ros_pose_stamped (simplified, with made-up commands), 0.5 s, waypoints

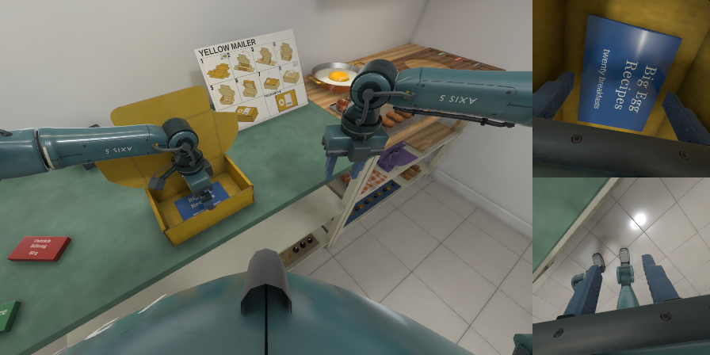R 456 -174 151, 0 -1 -100, 4 -100 1, 50. L 474 179 34, 0 0 -100, 82 58 0, 108. Base. Head 0 48. Camera 109 0 522, 67 0 -74, 0 -100 0
right_pose: {position: {x: 0.4557, y: -0.1739, z: 0.1514}, orientation: {x: 1.000, y: 0.019, z: -0.002, w: 0.003}}
right_gripper: {position: 0.0496}
left_pose: {position: {x: 0.4737, y: 0.1787, z: 0.0337}, orientation: {x: -0.460, y: -0.888, z: 0.001, w: 0.002}}
left_gripper: {position: 0.1077}
base: {forward: 0.0000, left: 0.0000, turn_left: 0.000}
head: {pan: 0.000, tilt: 0.837}

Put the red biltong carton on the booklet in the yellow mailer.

right_pose: {position: {x: 0.4554, y: -0.1739, z: 0.1516}, orientation: {x: 1.000, y: 0.019, z: -0.001, w: 0.003}}
left_pose: {position: {x: 0.4510, y: 0.1913, z: 0.1194}, orientation: {x: -0.468, y: -0.884, z: 0.001, w: 0.002}}
left_gripper: {position: 0.1037}
base: {forward: 0.0002, left: -0.0002, turn_left: 0.000}
head: {pan: -0.001, tilt: 0.835}
